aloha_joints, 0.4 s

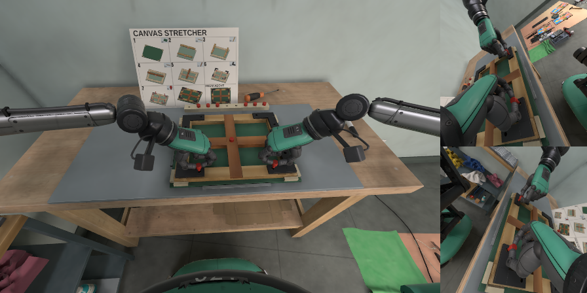R joints 88 76 -95 123 106 -51 -43, 372 -173 71, 0 0 -100, 17 99 0, 4, tips 18 33 106, 18 59 108, 7 45 63, -10 43 56, -22 42 51. L joints 96 53 -105 122 94 -42 -15, 372 39 71, 0 0 -100, -17 98 0, 4, tips 18 -33 106, 18 -59 108, 6 -45 63, -10 -42 56, -22 -42 51. Torso joints 293. Base. Head -3 46. Camera 112 -4 464, 64 -4 -76, -5 -100 0
[1.683, 0.921, -1.825, 2.133, 1.632, -0.734, -0.262, 0.04, 0.018, -0.033, 0.106, 0.018, -0.059, 0.108, 0.006, -0.045, 0.063, -0.010, -0.042, 0.056, -0.022, -0.042, 0.051, 1.530, 1.330, -1.661, 2.150, 1.858, -0.898, -0.747, 0.04, 0.018, 0.033, 0.106, 0.018, 0.059, 0.108, 0.007, 0.045, 0.063, -0.010, 0.043, 0.056, -0.022, 0.042, 0.051, 0.293, 0.000, 0.000, 0.000, -0.055, 0.796]

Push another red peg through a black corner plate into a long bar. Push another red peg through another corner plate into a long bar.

[1.679, 0.920, -1.825, 2.131, 1.633, -0.732, -0.264, 0.00, 0.019, -0.043, 0.101, 0.020, -0.048, 0.102, 0.006, -0.045, 0.063, -0.010, -0.042, 0.056, -0.021, -0.042, 0.051, 1.529, 1.325, -1.662, 2.145, 1.864, -0.900, -0.754, 0.00, 0.019, 0.042, 0.101, 0.021, 0.048, 0.102, 0.007, 0.044, 0.063, -0.011, 0.042, 0.056, -0.021, 0.042, 0.051, 0.293, 0.000, 0.000, 0.000, -0.053, 0.794]
